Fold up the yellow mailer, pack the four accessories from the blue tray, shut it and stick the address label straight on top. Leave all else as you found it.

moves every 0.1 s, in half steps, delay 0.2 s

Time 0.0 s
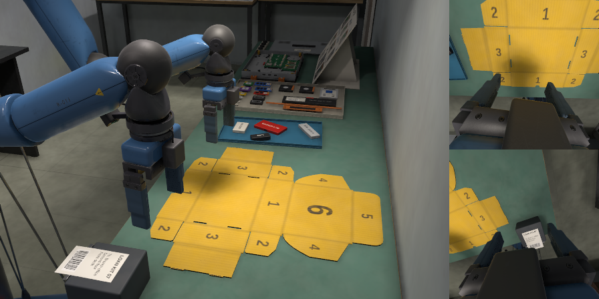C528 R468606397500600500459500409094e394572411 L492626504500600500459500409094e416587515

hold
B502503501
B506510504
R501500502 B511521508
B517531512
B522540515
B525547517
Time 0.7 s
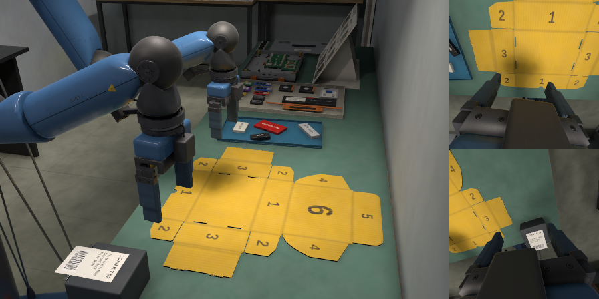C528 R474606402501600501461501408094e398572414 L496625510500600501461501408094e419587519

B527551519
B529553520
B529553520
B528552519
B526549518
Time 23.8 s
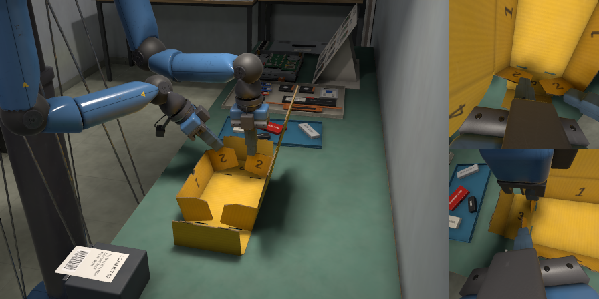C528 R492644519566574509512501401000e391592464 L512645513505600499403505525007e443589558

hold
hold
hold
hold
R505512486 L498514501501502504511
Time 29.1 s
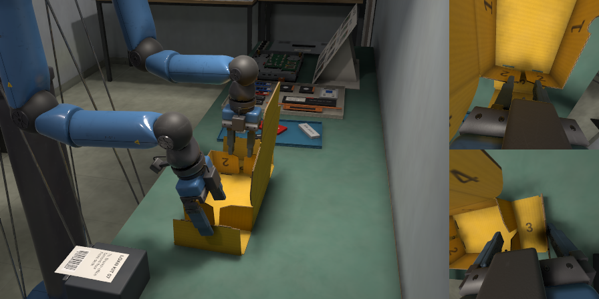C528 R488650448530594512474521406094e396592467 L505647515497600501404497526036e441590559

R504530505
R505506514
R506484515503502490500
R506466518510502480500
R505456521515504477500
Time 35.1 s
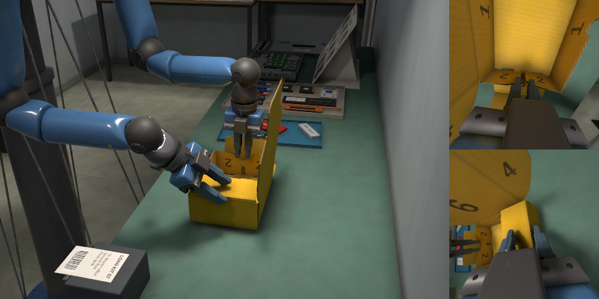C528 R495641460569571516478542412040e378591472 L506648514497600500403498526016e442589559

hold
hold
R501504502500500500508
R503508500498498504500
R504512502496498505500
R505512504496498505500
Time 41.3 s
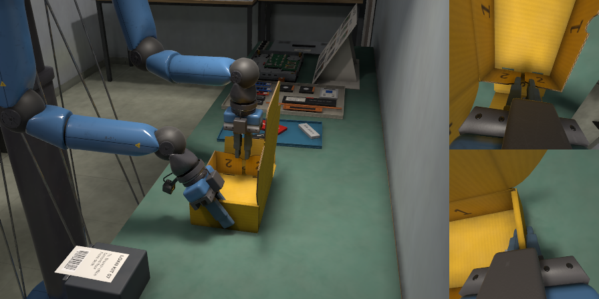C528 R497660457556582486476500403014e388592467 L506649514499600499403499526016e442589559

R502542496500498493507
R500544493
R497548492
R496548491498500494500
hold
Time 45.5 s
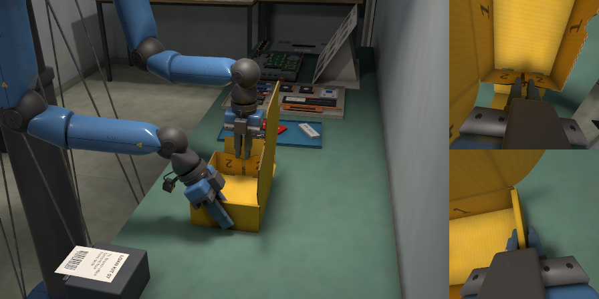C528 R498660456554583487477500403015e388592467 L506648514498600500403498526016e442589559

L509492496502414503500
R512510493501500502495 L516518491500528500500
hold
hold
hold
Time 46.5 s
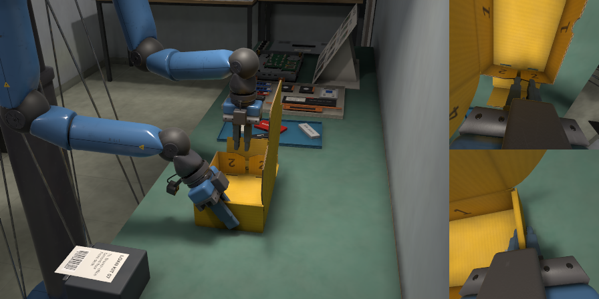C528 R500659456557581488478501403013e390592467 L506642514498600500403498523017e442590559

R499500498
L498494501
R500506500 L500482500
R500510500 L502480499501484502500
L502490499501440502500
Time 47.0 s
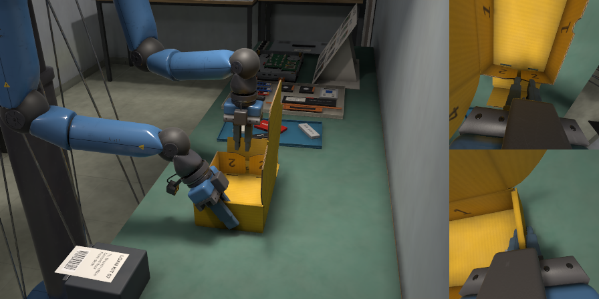C528 R500659455557581487477501403013e389592467 L506642514498600500403498523017e442590559

L500498500503406500500
L500500500503394500500
L500500500503392500500
L502500499503392500500
L504500505499406498540
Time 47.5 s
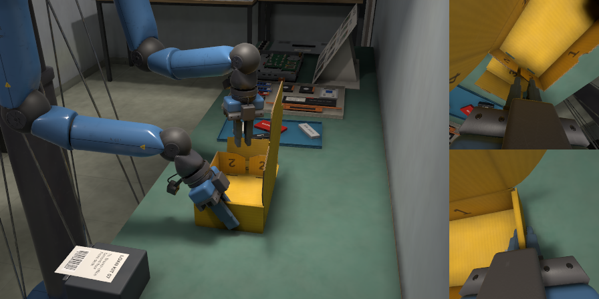C528 R500660456556582488478500403013e390592467 L506639514498600500411498454017e442589558

L510496520491438494540
L515492534484464492540
L516490538482476489540
L516490538482478489540
L516490535482476489540
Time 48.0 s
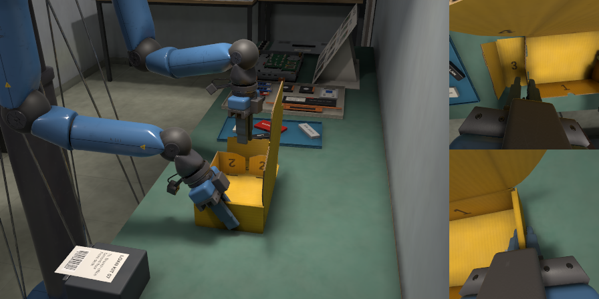C528 R500660456555582488478501403013e390592467 L508638518502600493455495411017e439590562

L517490537483476487540
L516494535483478487537
L513506528486480491500
L507530510491488494500
L502542496
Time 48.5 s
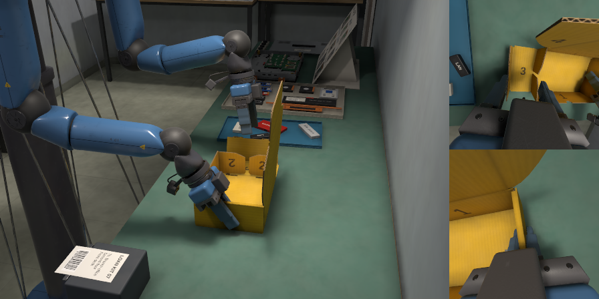C528 R500660456555582488478501403013e390592467 L513635529517596478474483405072e429592569

L501526494
L500508497
hold
L500500500500498500500
hold
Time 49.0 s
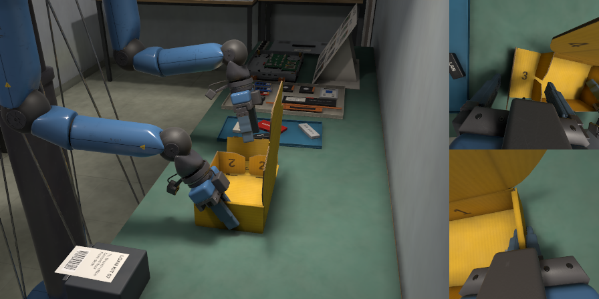C528 R500660456555582488478501403013e390592467 L514642529520595475479479405094e426592570

hold
hold
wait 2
L500500497
hold
hold
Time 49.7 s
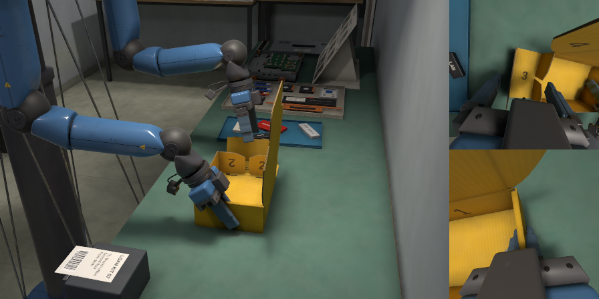C528 R500660456556582488478501403013e390592467 L513642529521595475479479404094e426592570

L497516485
L493528470
L493528470
L496524481
L497538490
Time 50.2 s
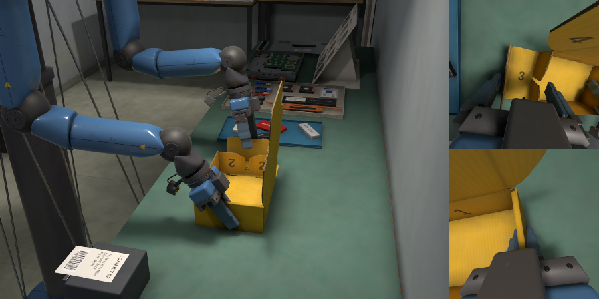C528 R500660456556582488478501403013e390592467 L513646525521595475479479404094e426592570

L500554497
L502556503
L502550506
L500532503
L499516498
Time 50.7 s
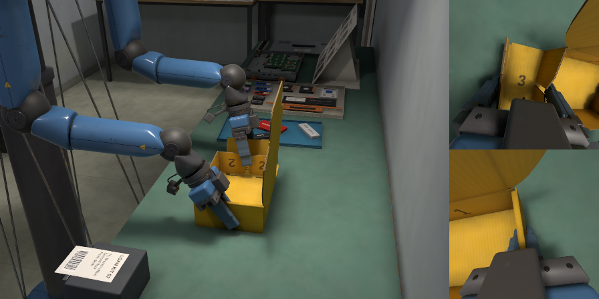C528 R500660456555582488478501403013e390592467 L512658524520595475479479404094e427592569

L499504488
L496500481499500498500
L497486480491498494500
L497466482483496490500
L496454481478496487500
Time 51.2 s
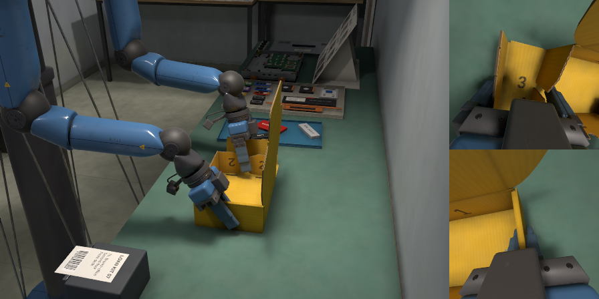C528 R500660455555582488478500403013e390592467 L512661523522594476479480404094e427592569

L493450478472494486500
L493450470468494487500
L491454464466492488500
L488460457463492490500
L487468452461492491500
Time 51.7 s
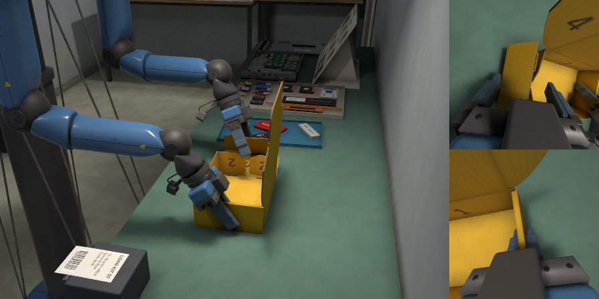C528 R500660455555582487477500403014e390592467 L511646519538582458481462409094e415592575

L488484450460490493500
L494486458464490492500
L495490476478494494500
hold
hold
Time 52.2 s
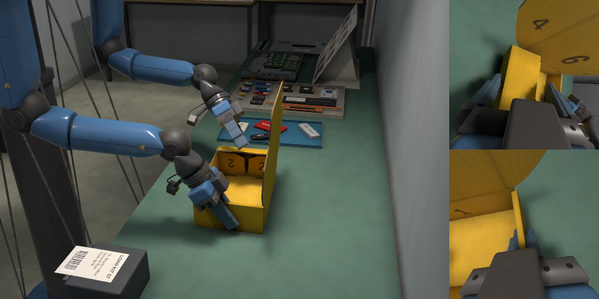C528 R500660455555582488477501403013e390592467 L508641509549564440483440422094e409591578

L502500499498500501474
hold
hold
hold
hold
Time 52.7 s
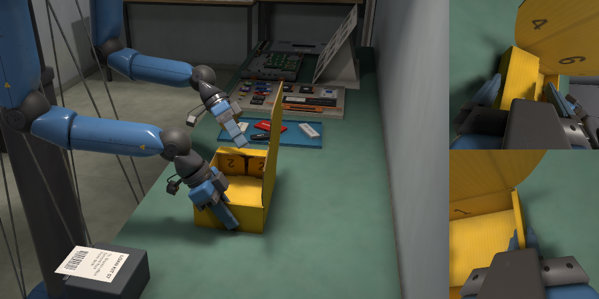C528 R500660455555582488478500403013e390592467 L508640509549563440483439423093e408591578

hold
hold
hold
L503512500515500497480
L505524504531500495500
L507530502535500494500
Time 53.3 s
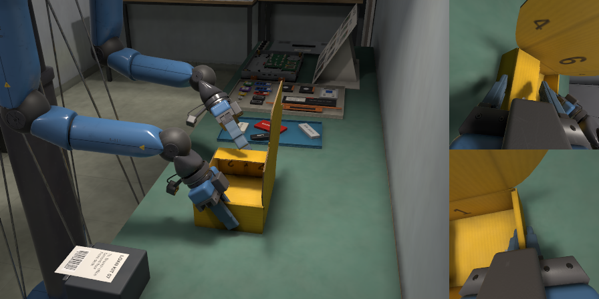C528 R500660455555582488478500402013e390592467 L508642509549565443483443420068e409591578

L508532501534500492500
L509532498534500492500
L506532495535500494500
L507522500528500494500
L508516504519500496481
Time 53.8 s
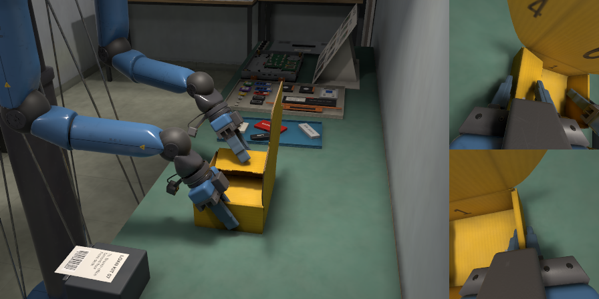C528 R500660455555582488478500402013e390592467 L510650509554577467480474406049e416592577

L508514507518500497500
L508514504518500497500
L507520500518500497500
L509524498519500496500
L511520504515500497500
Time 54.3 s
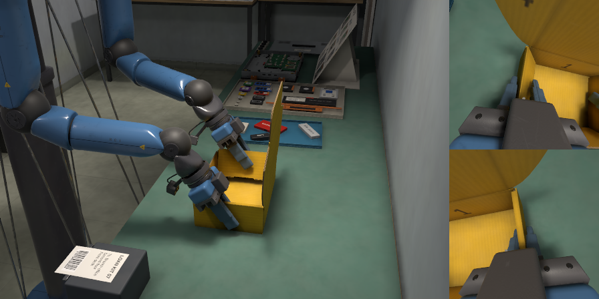C528 R500660455555582488478500402013e390592467 L512654511558580481479493403030e420592574

L514514512507500500479
L511514512
L506512508503500500500
L505512506
L503514508
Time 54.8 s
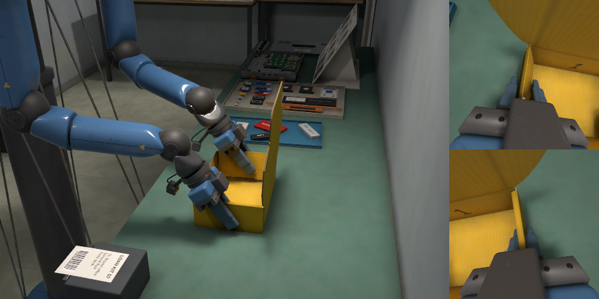C528 R500660455555582488478501403013e390592467 L514657511559580486478499402029e422592572

L504520505
L503532500
L503544500
L501552502
L501552502501498502493
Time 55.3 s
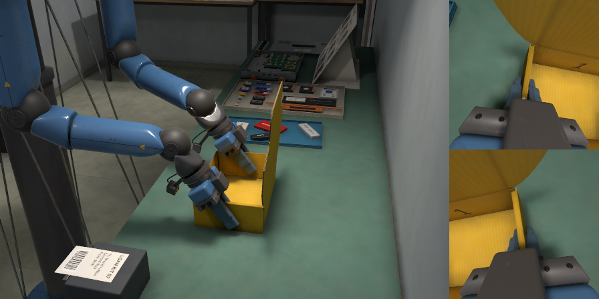C528 R500660455555582487478500403013e391592467 L514658512559579487478500402016e422592572

hold
hold
hold
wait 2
L504542499500500493504
hold
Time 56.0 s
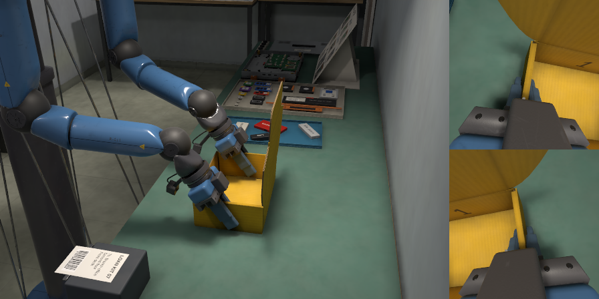C528 R500660456555582487477500403014e391592467 L513660512556582488479500402015e424592571

R505504496501500502500 L505504496501500502500
hold
R505504496
R502504499499500498500 L503504498498500494504
L503504498
L503504498499500496507
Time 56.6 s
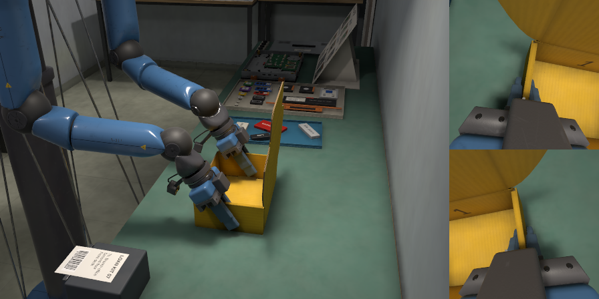C528 R500660455555583487477500403013e391592467 L514660512554583488479500402013e424592570

L503512498498500494500
L503518498498500491500
L503528500496498488500
L502536503498498487500
L501538504497500490507
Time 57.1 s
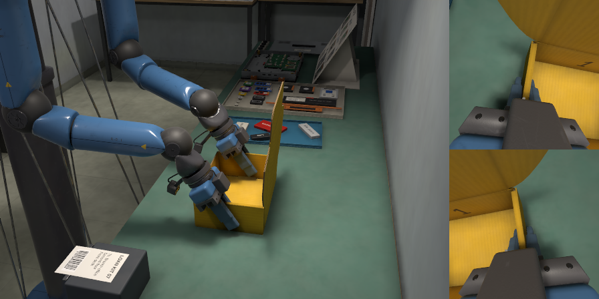C528 R500660455554583487477500403013e391592467 L514660512556582488479500402014e424592570

L501538504
hold
L502538506500498490500
hold
hold
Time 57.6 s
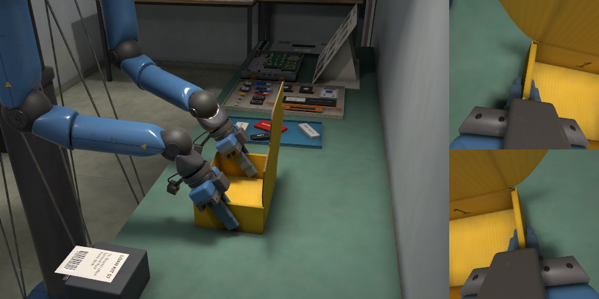C528 R500660455554583487477500403013e391592467 L514660512557581487479499402014e424592571

hold
hold
hold
hold
R504504502500500497510 L506518501500498490510
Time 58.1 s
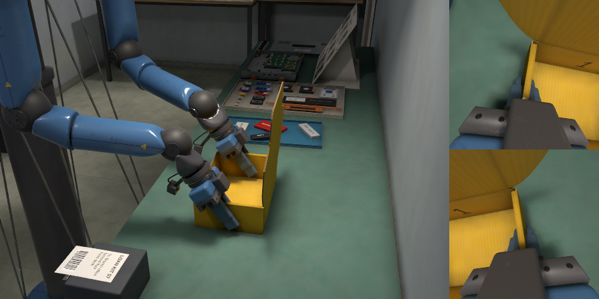C528 R500660455554583487477500403013e391592467 L514660512557581487479499402014e424592570

R504504502500500497513 L509502498500500490513
L512498496
R503504500
hold
hold
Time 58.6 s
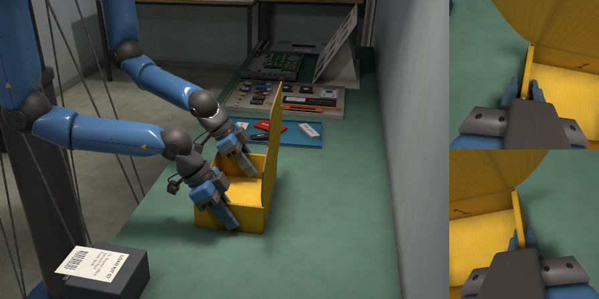C528 R500660455554583487477500403016e391592467 L515659511558581487478500402027e424593571

L503506500498500497500
R503500500 L503502500
R510476497498500494500 L503470500
R516448495497498490500 L502434503499498498540
R509426496 L497416510500498500540
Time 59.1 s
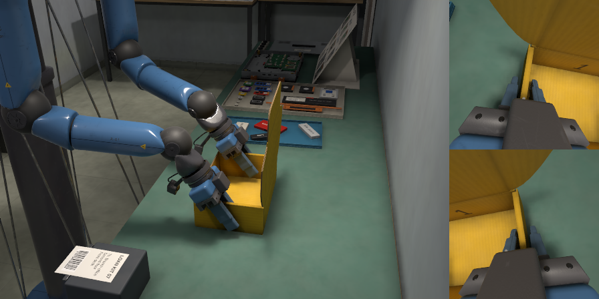C528 R501659455555582487478500403026e391592467 L515658511559579487478500402027e423592571

R495420494 L495420524501500502540
R475430483501500504500 L492446553500498507540
R457450472502502509500 L491474582501496512540
R440468460502504513500 L488490598502496513540
R430478450505504516500 L486494602503496515530
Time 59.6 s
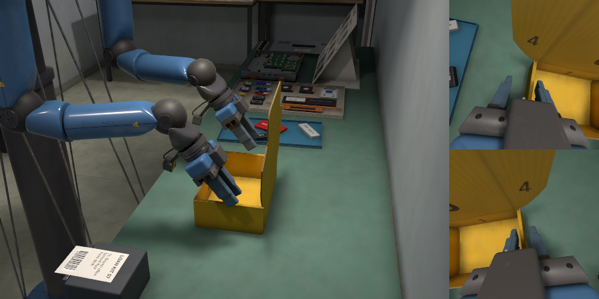C528 R499640452557581488478500402026e387592468 L514640520557582488480499402057e419592575

R425480446504502519500 L487494604502496516500
R424480447504502519500 L489494603502496516500
R424482447504504519500 L487494604505494516500
R432484451503504518500 L487494604505494516500
R459490471 L487496604503496515500
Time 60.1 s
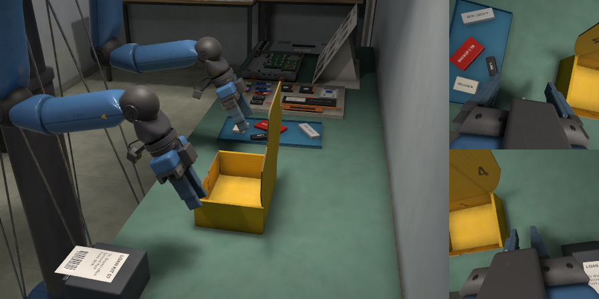C528 R479633438543590490476501403026e380591472 L511637548544589491483498401094e408591576

R486498491 L490496604503496515500
R499502498 L488494606505494516500
L488492606505494516500
L488494606505496516500
L490494597503496515500
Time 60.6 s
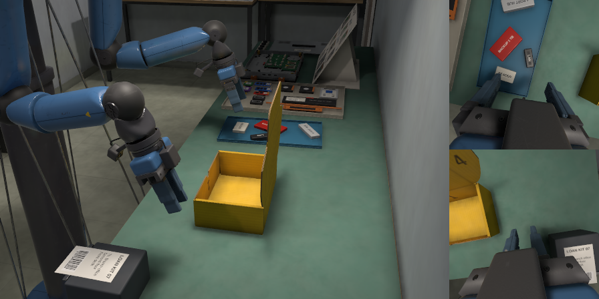C528 R471631433537592490474500403026e380591475 L507635577531595495488499401094e410591570

L492496560503496510500
L497500522
hold
hold
hold
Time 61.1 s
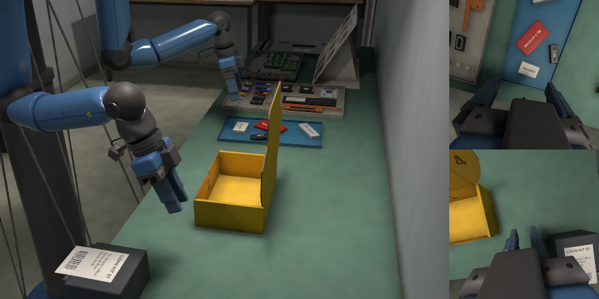C528 R472631433537592490474500403026e380591475 L505634593522597497490499400094e417592569

hold
R497500500 L504500502
hold
hold
hold
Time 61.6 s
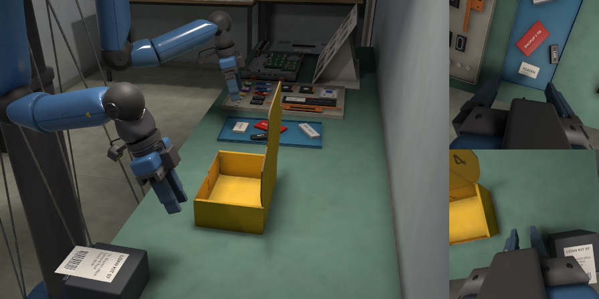C528 R471631433537592490474500403026e380591475 L505634593523597498490500400094e418592569

B500503495
B501511481
B502521463
B502527453
L503504508 B502526455
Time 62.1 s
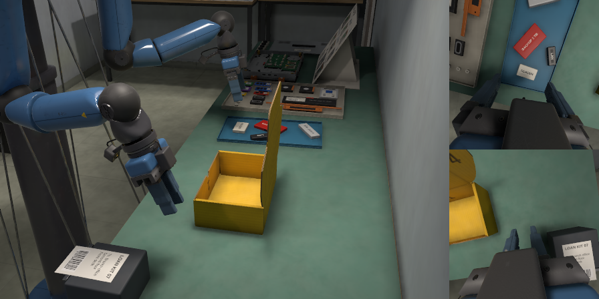C528 R468632432537592489471500404026e379591477 L509634591523597497486500401094e419592571

B501519467
B500508485
hold
R494502489
hold
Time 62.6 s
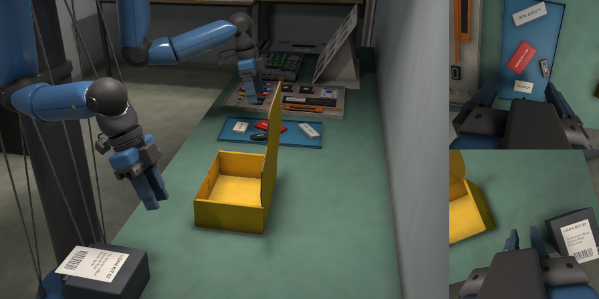C528 R461631435535592484459499409026e377591490 L520635588521597494475499403094e430592577

hold
hold
hold
hold
hold
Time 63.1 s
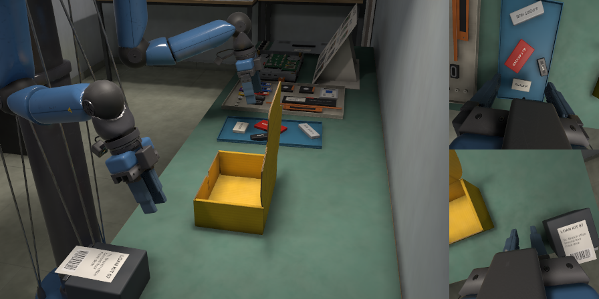C528 R461631433535592484460500409026e377591489 L519635587522597494475500403094e429592576

hold
L496504498500484500460
L493512500500468500460
L491514502500464500460
L491514502500464500500
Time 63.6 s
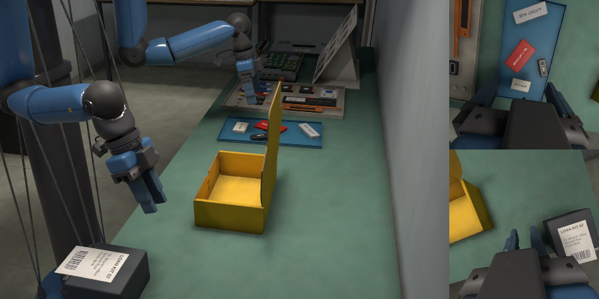C528 R460631433535592484460500409026e377591489 L519635586522597496483500401094e429592576

L491514502500464500465
L490512500498464501500
L490512500498464501500
L490514500500464500500
L490514500500464500500
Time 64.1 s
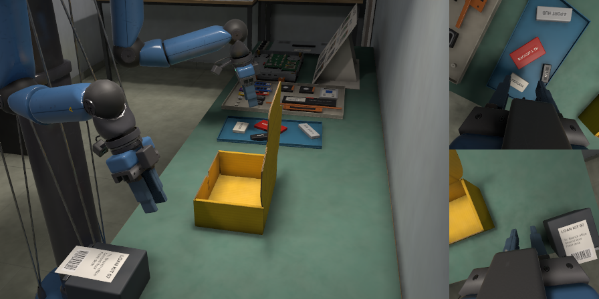C528 R460631433535592484460500409026e377591489 L516639586522598504522499402050e424592576

L490512500500464500500
L490512500500464500500
L490514500500464500500
L490514500500462500500
L490512500498464501500
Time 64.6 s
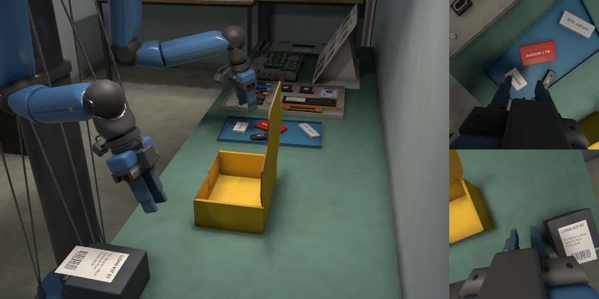C528 R460631433535592484460500409026e377591489 L513643586519598511554500416050e423592577

L490512500498464501500
L490512500500464500500
L489514498500464500500
L489514498500464500500
L490512500500464500500
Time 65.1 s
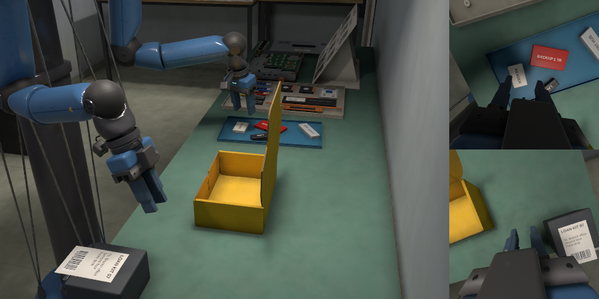C528 R460631433535592484460500409026e377591489 L511647586514598516578499437050e423592577

L490512500498464501500
L489512498498464501500
L489512498500466500500
L494508499500478500500
hold
